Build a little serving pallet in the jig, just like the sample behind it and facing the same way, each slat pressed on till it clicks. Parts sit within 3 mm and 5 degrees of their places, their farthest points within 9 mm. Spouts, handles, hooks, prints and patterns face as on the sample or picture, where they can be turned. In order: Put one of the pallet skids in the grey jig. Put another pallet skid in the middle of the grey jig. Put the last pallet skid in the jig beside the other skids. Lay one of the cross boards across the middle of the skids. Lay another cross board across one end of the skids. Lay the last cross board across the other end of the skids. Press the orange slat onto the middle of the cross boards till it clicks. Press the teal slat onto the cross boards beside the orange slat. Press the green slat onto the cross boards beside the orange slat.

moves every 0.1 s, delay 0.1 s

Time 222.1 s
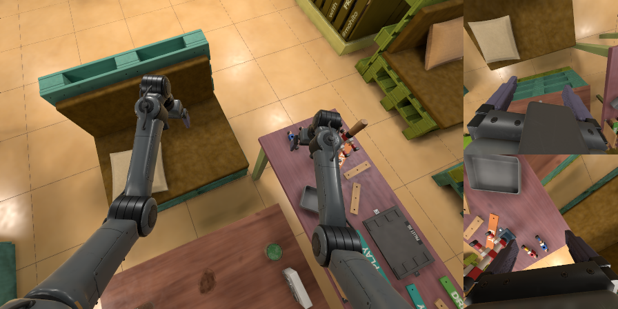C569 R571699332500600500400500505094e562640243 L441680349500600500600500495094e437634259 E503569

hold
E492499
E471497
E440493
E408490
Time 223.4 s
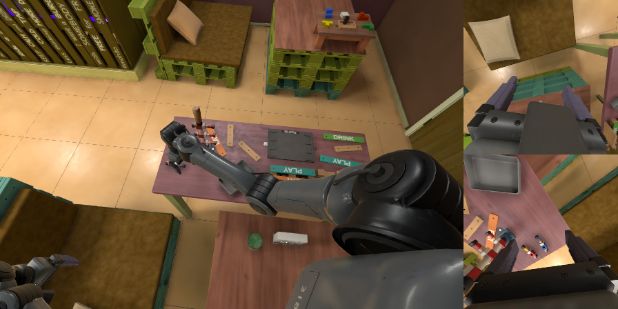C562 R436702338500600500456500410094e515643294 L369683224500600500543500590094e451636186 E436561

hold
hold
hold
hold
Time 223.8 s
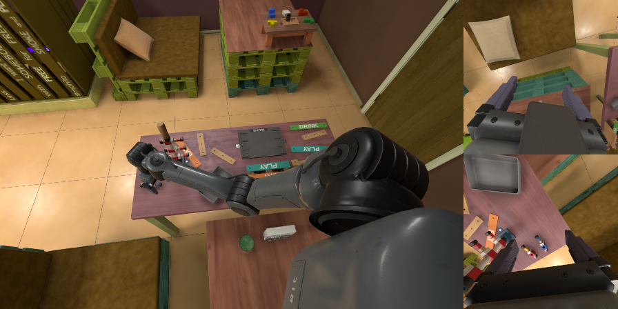C561 R423702329500600500468500405094e507643295 L371683208500600500532500595094e457636180 E429560

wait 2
R503500502
R509500504500499500500
R522499509500498500500
R531499513500498500500
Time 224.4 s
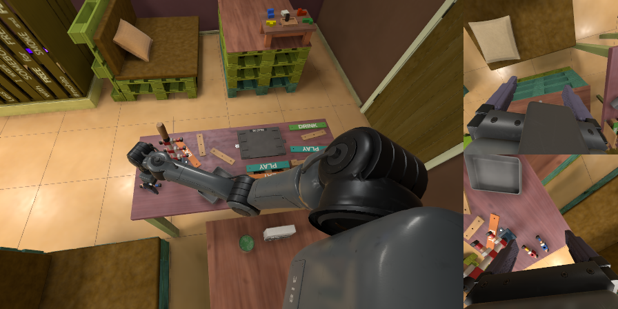C561 R426702331500600500469500405094e511645295 L371683208500600500532500595094e457636180 E429560

R522500509500498500500
R507500503
hold
Re495497502
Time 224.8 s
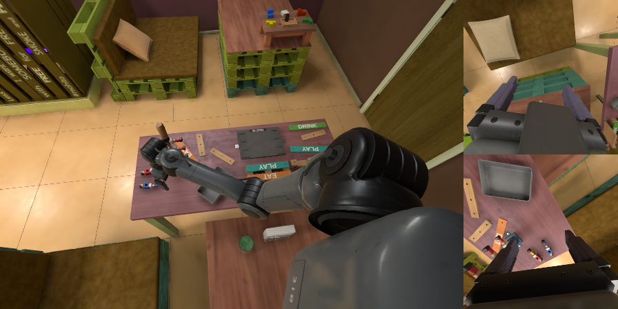C561 R434701334500600500471500404094e515647295 L371683208500600500532500595094e457636180 E429560

hold
Re494497502
R504500501500500500460
R523498509500498500460
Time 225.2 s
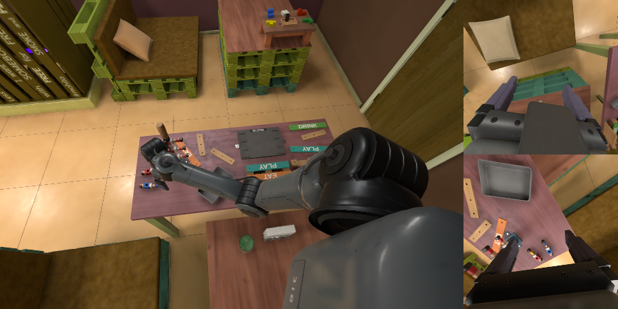C561 R434701334500600500471500404094e514646295 L371683208500600500532500595094e457636180 E429560

R544498516500496499460
R555498519500496499462
R554498517500496500500
R553498516500495500500e539508497
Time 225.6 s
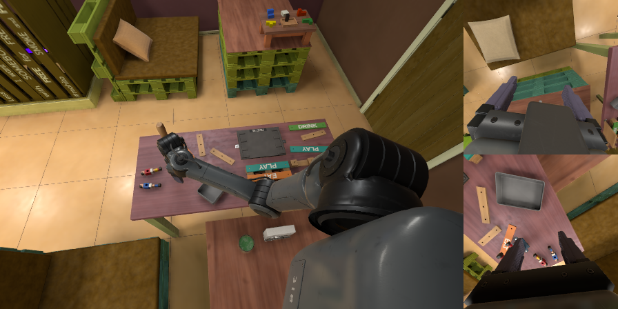C561 R453700341500600500476500403055e531651295 L371683208500600500532500595094e457636180 E429560

R554498514500495500500
R554498513500495500500
R554498512500495499500
R554498510500496499500 L500500500
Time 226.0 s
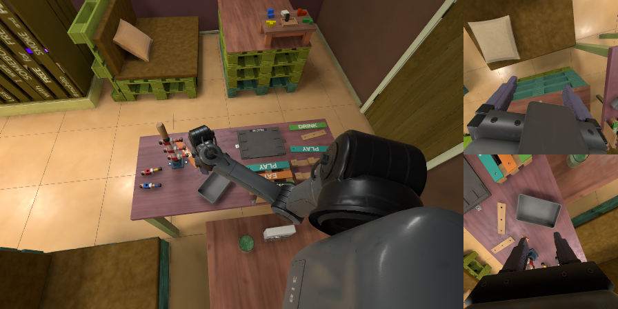C561 R477699347499600500484500401052e546653291 L371683208500600500532500595094e457636180 E429560

R555498509500496500500
R555498507500495500500
R555498505501495499500
R555498504501496499500
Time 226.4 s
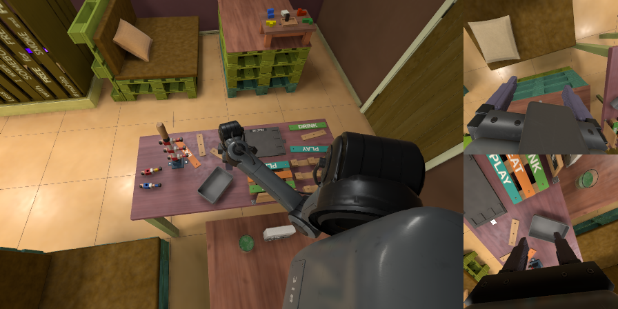C561 R501698351499600500491500400052e557653280 L371683208500600500532500595094e457636180 E429560

R555498503500496499500e513497478
R555498502500495500500e508497478
R555498501500496500500e505497479
R555498498500496499500e502497481
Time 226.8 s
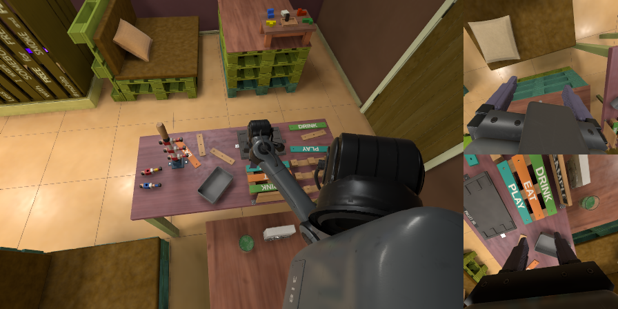C561 R526697352499600500498500400052e560652270 L371683208500600500532500595094e457636180 E429560

R556498497500495499500e497498482
R556498496500495499500e493499484
R556497495500496500500e492499489
R557497493500496500500e500498495
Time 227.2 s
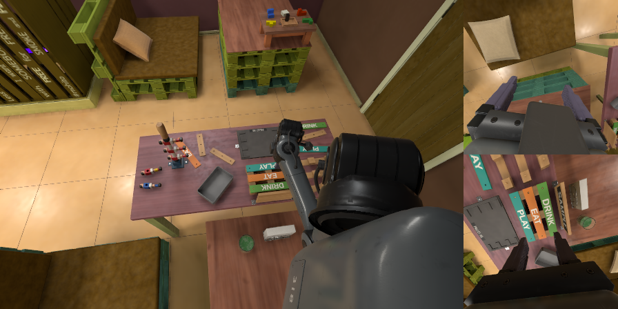C561 R551696351500600500505500400052e557651263 L371683208500600500532500595094e457636180 E429560

R557498492500495499500e505499499
R557498491500495499500e501500501
R556498490500495499500e492502504
R556498488500495499500
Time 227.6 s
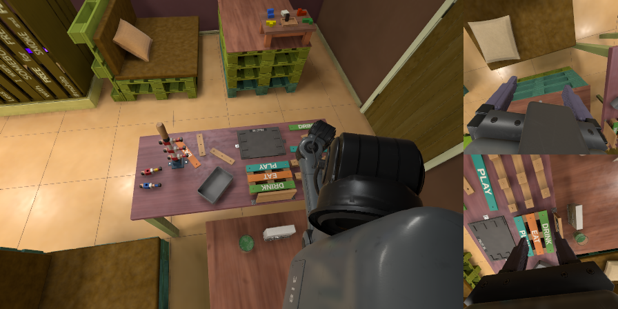C561 R576695347500600500512500401052e556652263 L371683208500600500532500595094e457636180 E429560

R557498486500495500500
R558497485500496500500e491504518
R557497485500496499500e489504523
R551498485500496499500e491503525
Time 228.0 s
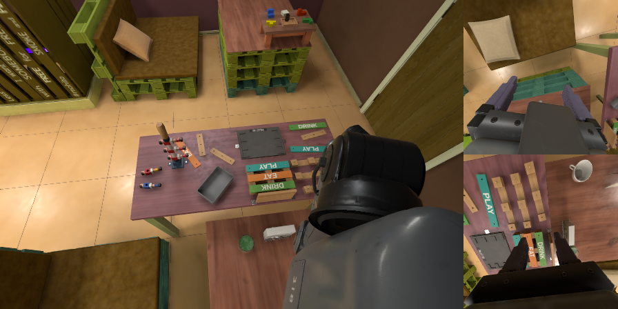C561 R602694341499600500518500402052e551653271 L371683208500600500532500595094e457636180 E429560

R542499486500496499500e496502524
R527500491e500501517
R513500496500499500500e501500509
R505500499e501500503
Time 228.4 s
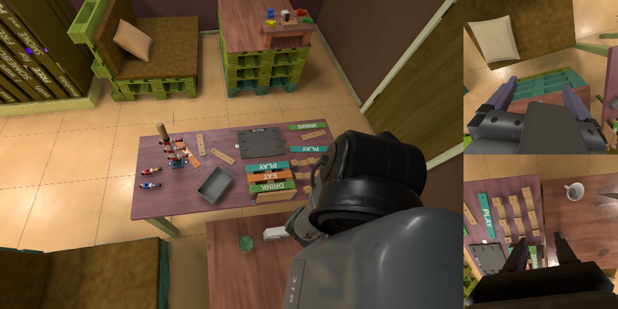C561 R618693336500600501523501403052e550654278 L371683208500600500532500595094e457636180 E429560

R501500500
hold
hold
B500499500
B504491500
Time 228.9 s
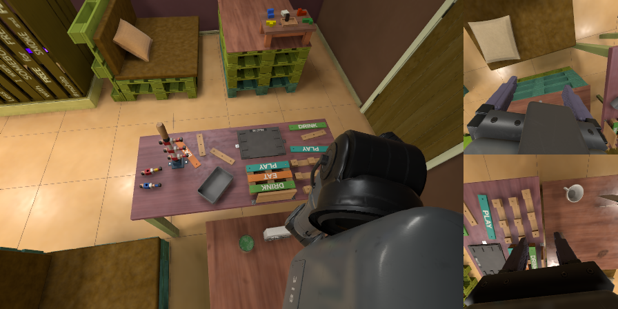C561 R618693335500600500523501403052e550654279 L371683208500600500532500595094e457636180 E429560

B510479500
R499499504500500500500 B514470500
B513474500
hold
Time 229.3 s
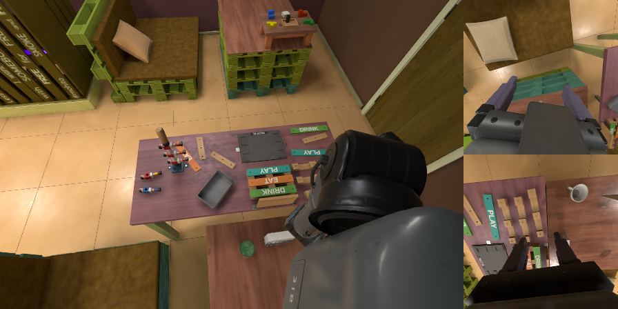C561 R618693336500600501523501403052e550654279 L371683209500600500532500595094e457636181 E429560

hold
R501502494
hold
hold
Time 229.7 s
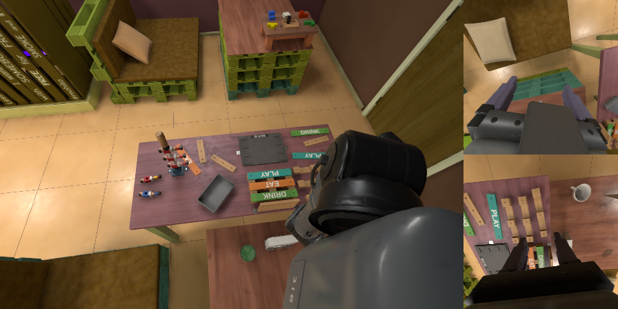C561 R619693335500600500523500403052e551654278 L371683208500600500532500595094e457636180 E429560

hold
hold
hold
hold
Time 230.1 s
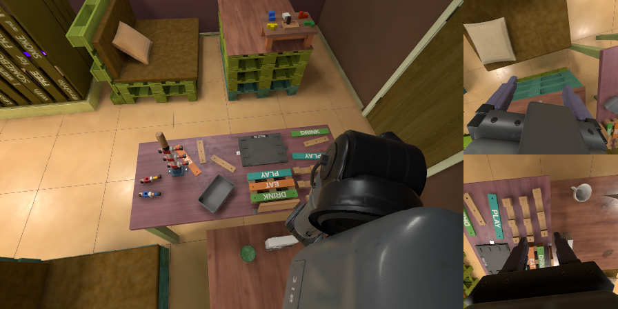C561 R619693336500600500523500403052e551654278 L371683208500600500532500595094e457636180 E429560

R500503500 L500503500
R500508500e500508500 L500508500e500508500
R500513500e500515500 L500513500e500515500
R500517500e500519500 L500518500e500519500
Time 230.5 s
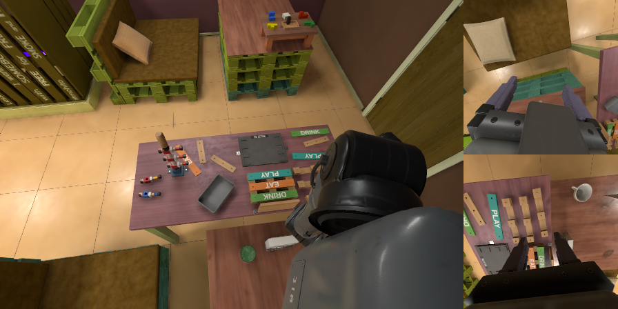C561 R618694336500600500523500403052e550655278 L371683208500600500532500595094e457637180 E429560

R500521500e500520500 L500521500e500520500
R500527500e499521500 L500526500e501521500
R500524500e499520500 L500524500e500521500
R500520500e500520500 L500520500e500520500
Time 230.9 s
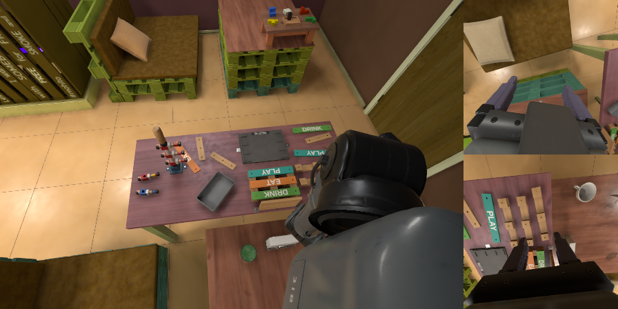C561 R619695336500600500523500403052e550655278 L371685208500600500532500595094e457637180 E429560

R500519500e500520500 L500519500e500520500
R500520500e500520500 L500520500e500520500
R500519500e500520500 L500519500e500520500
R500520500e500520500 L500519500e500520500
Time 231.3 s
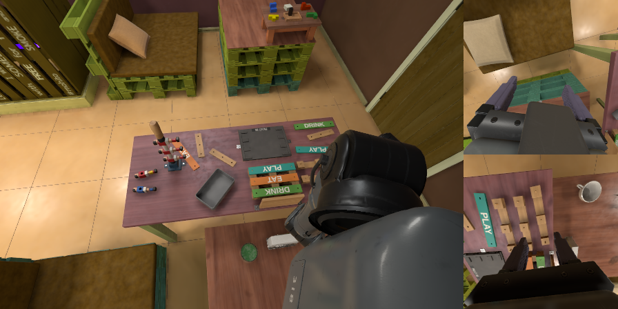C561 R619695336500600500523500403052e550655278 L371685208500600500532500595094e457637180 E429560

R500521500e500520500 L500521500e500520500
R500520500e500520500 L500520500e500520500
R500519500e500520500 L500519500e500520500
R500519500e500520500 L500519500e500520500
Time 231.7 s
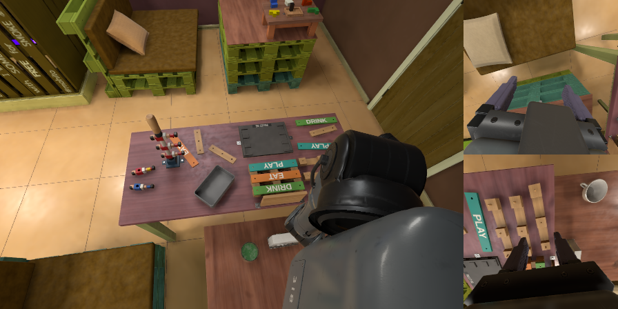C561 R619695336500600500523500403052e550655278 L371685208500600500532500595094e457637180 E429560

R500520500e500520500 L500520500e500520500
R500519500e500520500 L500519500e500520500
R500519500e500520500 L500519500e500520500
R500520500e500520500 L500520500e500520500
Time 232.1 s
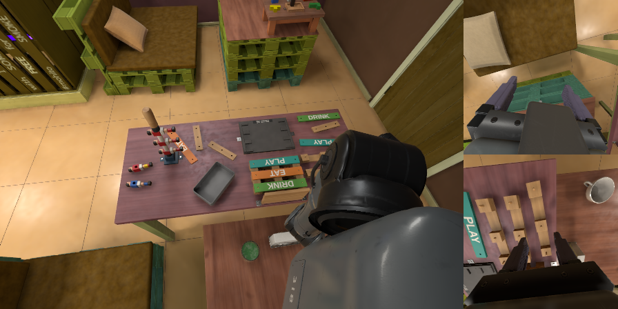C561 R619695336500600500523500403052e550655278 L371684208500600500532500595094e457637180 E429560

R500520500e500520500 L500520500e500520500
R500519500e500520500 L500519500e500520500
R500516500e501520500 L500516501e500520500
R500511500e502518499 L500512500e499517500
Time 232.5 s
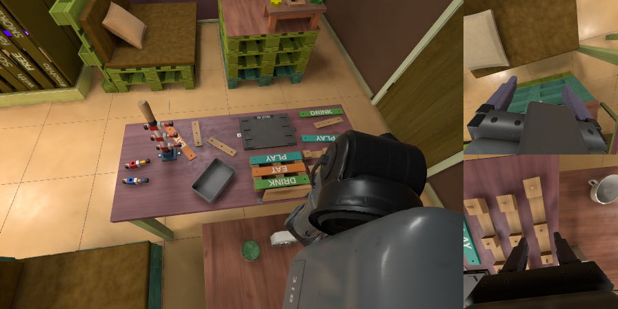C561 R618695336500600500523500403052e550655278 L372684208500600500532500595094e457637180 E429560

R500506500e501510500 L500506500e499510500
hold
hold
hold
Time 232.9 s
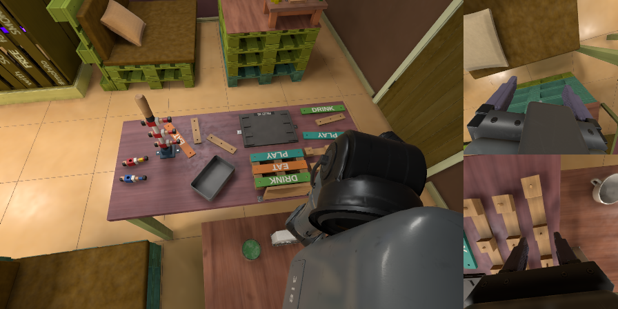C561 R618693335500600500523500403052e551654278 L371682208500600500532500595094e457636180 E429560

hold
R500503500
R500506499
R500512499e493500503
